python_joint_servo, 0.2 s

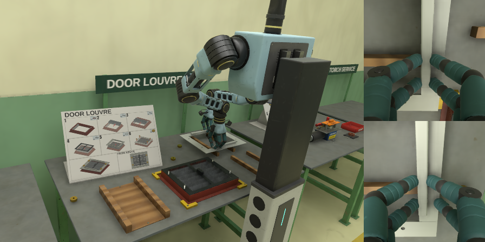R joints 26 -7 4 55 -7 -81 2, 517 -197 55, 1 2 -100, 100 -4 1, 7, tips 19 -14 130, 19 9 130, -19 21 131, -19 -14 131. L joints 49 -2 -102 70 53 -68 81, 329 -83 55, 0 -3 -100, -100 4 0, 7, tips 19 14 131, 19 -9 131, -19 -10 130, -19 13 130. Torso joints 893. Base. Camera -606 924 685, 73 -59 -35, -60 -79 9
right.servo_j([0.460, -0.116, 0.075, 0.967, -0.115, -1.412, 0.038])
right.gripper.move(0.007)
right.move_thumb(0.019, -0.014, 0.130)
right.move_index(0.019, 0.009, 0.130)
right.move_middle(-0.019, 0.021, 0.131)
right.move_ring(-0.019, -0.014, 0.131)
left.servo_j([0.856, -0.035, -1.776, 1.224, 0.921, -1.189, 1.419])
left.gripper.move(0.007)
left.move_thumb(0.019, 0.014, 0.131)
left.move_index(0.019, -0.009, 0.131)
left.move_middle(-0.019, -0.010, 0.130)
left.move_ring(-0.019, 0.013, 0.130)
torso.move(0.893)
base.move(0.000, 0.000, 0.000)

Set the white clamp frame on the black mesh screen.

right.servo_j([0.423, -0.135, 0.064, 1.096, -0.123, -1.515, 0.039])
right.gripper.move(0.000)
right.move_thumb(0.019, 0.002, 0.123)
right.move_index(0.019, -0.014, 0.117)
right.move_middle(-0.019, -0.006, 0.119)
right.move_ring(-0.019, 0.010, 0.118)
left.servo_j([0.905, 0.016, -1.776, 1.355, 0.938, -1.239, 1.475])
left.gripper.move(0.000)
left.move_thumb(0.019, -0.004, 0.123)
left.move_index(0.019, 0.016, 0.117)
left.move_middle(-0.019, 0.013, 0.117)
left.move_ring(-0.019, -0.011, 0.118)
